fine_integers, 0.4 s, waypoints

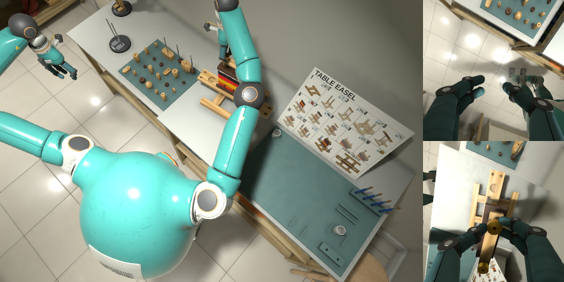R 621 -100 295, 0 -3 -100, 100 0 0, 18, tips 0 -18 145, 12 17 147, -12 17 147. L 341 441 302, 0 0 -100, 0 -100 0, 30, tips 0 25 146, 12 -23 147, -12 -23 147. Base. Camera -25 -278 1102, 33 13 -93, 32 -95 -2
62118,-10034,29455,22097,22057,-293,1820,0,-1813,14503,1152,1732,14675,-1151,1704,14655,34085,44098,30161,31408,-45,-31,3046,0,2451,14577,1151,-2305,14684,-1152,-2305,14684,0,0,0

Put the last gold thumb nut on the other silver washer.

62109,-10033,28739,22097,22063,-291,397,0,-1613,14403,1151,1443,14576,-1152,1607,14552,34076,44087,30169,31409,-45,-29,3035,0,2509,14614,1151,-2281,14697,-1152,-2282,14697,0,-2,0
